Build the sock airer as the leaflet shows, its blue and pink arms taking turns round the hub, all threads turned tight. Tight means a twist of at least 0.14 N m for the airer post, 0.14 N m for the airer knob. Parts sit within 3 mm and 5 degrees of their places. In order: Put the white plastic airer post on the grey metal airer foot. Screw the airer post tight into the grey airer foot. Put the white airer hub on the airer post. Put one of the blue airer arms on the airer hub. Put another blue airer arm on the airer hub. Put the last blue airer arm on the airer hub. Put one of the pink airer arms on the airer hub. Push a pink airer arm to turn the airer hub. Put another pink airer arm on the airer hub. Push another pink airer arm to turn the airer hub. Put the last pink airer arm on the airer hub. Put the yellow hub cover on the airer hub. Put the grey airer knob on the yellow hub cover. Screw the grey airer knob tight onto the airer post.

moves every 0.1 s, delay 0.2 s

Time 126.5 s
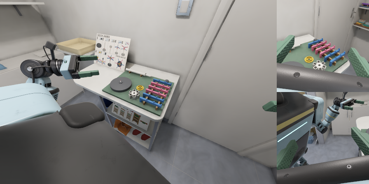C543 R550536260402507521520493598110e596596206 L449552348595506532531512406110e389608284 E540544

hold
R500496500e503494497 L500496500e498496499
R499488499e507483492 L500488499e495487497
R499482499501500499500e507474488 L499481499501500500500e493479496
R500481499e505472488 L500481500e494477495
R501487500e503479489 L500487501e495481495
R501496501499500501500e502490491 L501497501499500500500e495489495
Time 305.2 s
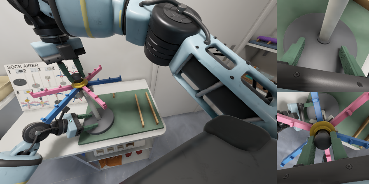C542 R438553322500600500576500565030e512513308 L435617319562556555567500425070e391608215 E474543

R500500500500552500500
R500500500500551500500
R500500500500551500500
R500500500500552500500
R500500500500552500500
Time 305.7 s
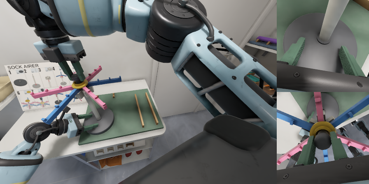C542 R438554322500600500597500474030e512511307 L435618319562556555567500425070e391608215 E474543

R500500500500551501500
R499500500500551500500
R499500500500549500500
R500500500500538500500
R500500501500524500500
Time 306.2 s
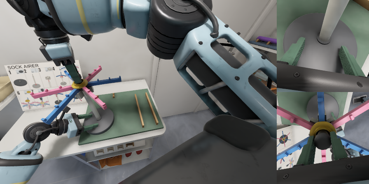C542 R438554322500600500534499406030e512508305 L435618319562556555567500425070e391608215 E474543

R499500501500512500500
hold
hold
R500500500500492501510 L500505500
R500500500500482500508
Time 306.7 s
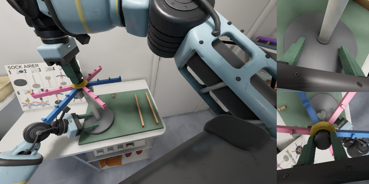C542 R438554323500600499512499401030e512508305 L435618319562556555567500425070e391608215 E474543

R500500501501468500500
R499501501501456500500
R500501501500450500500e500503502
R500501501500449499500
R500500501500448500500
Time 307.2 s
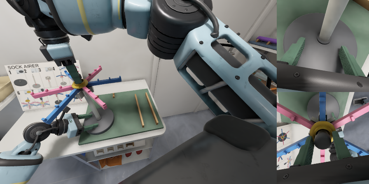C542 R438554322500600500576500435038e513509306 L436618319562555555567500425070e391608214 E474543

R499500500500448500500
R500500501500449500500
R500500500500449500500
R500501501500448500500
R500501501501448500500
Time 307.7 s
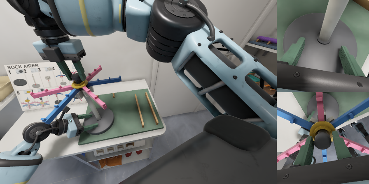C542 R438553322500600499599500517038e512512308 L436618319562556555567500425070e391608215 E474543

R500500501501449500500
R500500500500449499500
R499501500500449499500
R499500500500448500500
R500500501500448500500
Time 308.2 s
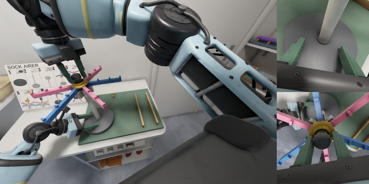C542 R438553322500600500532500595038e512515309 L436618319562556555567500425070e391608215 E474543

R500501501500449500500
R500501501500449500500
R500500500500448500500
R500500500500448500500
R499501501500449500500
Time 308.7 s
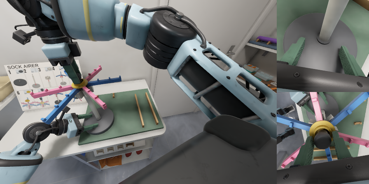C542 R438553322500600500448500585038e512517310 L436618319562556555567500425070e391608215 E474543

R499501501500449499500
R500500500500449499500
R500500500500448500500
R500500501500448500500e501499500
R500501501500449500500
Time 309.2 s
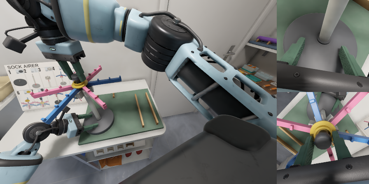C542 R438553322500600500400500495038e511519310 L436618319562556555567500425070e391608215 E474543

R499500501500449500500
R499501500500449500500
R500500500500451500500
R500500501500462500500
R500500501500477500485
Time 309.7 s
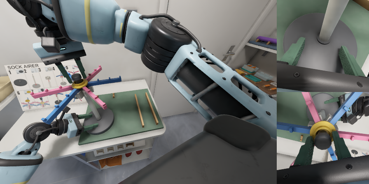C542 R438554322500600500438500421038e511520311 L435618319562556555567500425070e391608215 E474543

R500501500500496500500
R500501500500513500500
R500501501500532500500
R500501501500545500500
R500501501500550500500
